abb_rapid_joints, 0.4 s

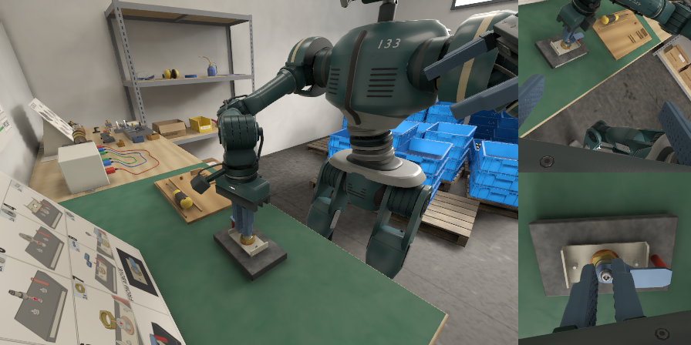R joints 66 9 -72 77 -118 98 52, 492 -11 71, 0 -2 -100, 17 -99 3, 15. L joints 8 55 40 140 -61 92 13, 284 230 350, 34 -77 -55, -75 -57 34, 110. Torso joints 460. Base. Camera 716 337 388, -56 -72 -42, -78 63 -3
T_ROB_R: MoveAbsJ [65.6,9.3,-71.7,76.7,-117.7,98.2,52.0], vmax, fine, tool0;
T_ROB_R: g_MoveTo 15.0;
T_ROB_L: MoveAbsJ [8.1,54.9,40.0,140.1,-60.8,91.9,13.1], vmax, fine, tool0;
T_ROB_L: g_MoveTo 110.0;
Set_torso [460.4];
Set_base [0.0,0.0,0.0];

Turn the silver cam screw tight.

T_ROB_R: MoveAbsJ [69.0,9.7,-77.3,77.0,-113.2,94.7,3.2], vmax, fine, tool0;
Set_base [-0.1,-0.1,0.0];
